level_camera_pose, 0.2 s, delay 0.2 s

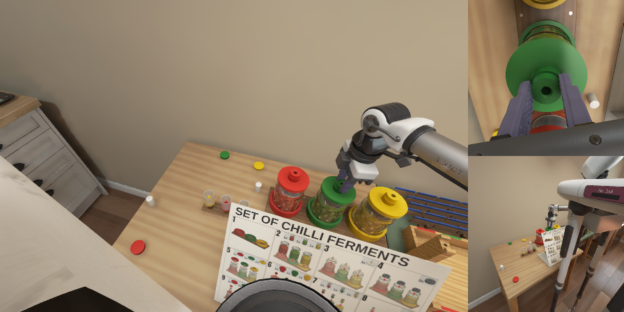R 312 477 344, 1 100 1, -12 1 -99, 29. Base. Camera 669, 0 73 69, 100 0 0
R578619336501600501488501401029 B500500500

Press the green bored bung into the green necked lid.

R578619336501600500488500401046
